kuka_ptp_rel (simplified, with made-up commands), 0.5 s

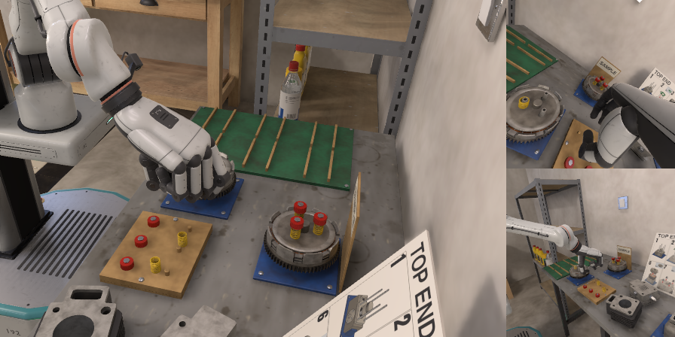R joints 48 26 80 21 56 -76, 605 -438 890, 5 0 -100, 99 -10 5, 16, tips 24 40 155, 25 93 156, 9 62 105, -14 58 94, -30 55 85. Torso joints 335. Camera 804 -1034 1374, -11 82 -56, 98 17 5

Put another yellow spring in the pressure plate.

PTP_REL {A1 1.06, A2 5.06, A3 -2.19, A4 0.98, A5 -5.18, A6 4.02}
GRIP(16.2)
